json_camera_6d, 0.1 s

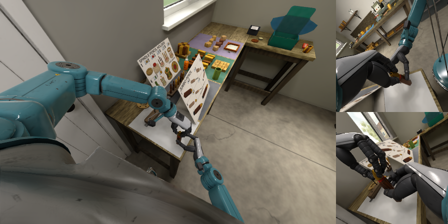R 62 136 624, -85 -28 45, 50 -70 51, 17, tips 16 29 124, 24 61 125, 7 61 125. L 57 100 578, -1 62 78, -97 -20 14, 13, tips 14 -30 125, 24 -58 126, 6 -60 125. Base. Head 25 53. Camera 669, 0 -60 -80
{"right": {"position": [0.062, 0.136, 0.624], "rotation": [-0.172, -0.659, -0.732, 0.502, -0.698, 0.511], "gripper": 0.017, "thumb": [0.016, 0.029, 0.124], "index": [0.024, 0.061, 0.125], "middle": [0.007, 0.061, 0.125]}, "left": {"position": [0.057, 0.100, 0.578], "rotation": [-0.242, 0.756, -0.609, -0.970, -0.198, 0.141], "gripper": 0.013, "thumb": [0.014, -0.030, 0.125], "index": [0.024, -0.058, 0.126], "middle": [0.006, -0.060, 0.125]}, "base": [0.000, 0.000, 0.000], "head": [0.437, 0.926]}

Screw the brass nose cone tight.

{"right": {"position": [0.062, 0.136, 0.624], "rotation": [-0.173, -0.658, -0.733, 0.501, -0.699, 0.510], "gripper": 0.003, "thumb": [0.018, 0.051, 0.117], "index": [0.022, 0.049, 0.121], "middle": [0.005, 0.052, 0.121]}, "left": {"position": [0.057, 0.100, 0.578], "rotation": [-0.574, 0.630, -0.524, -0.819, -0.460, 0.343], "gripper": 0.000, "thumb": [0.017, -0.050, 0.119], "index": [0.021, -0.047, 0.122], "middle": [0.006, -0.051, 0.121]}, "base": [0.000, 0.000, 0.000], "head": [0.436, 0.925]}
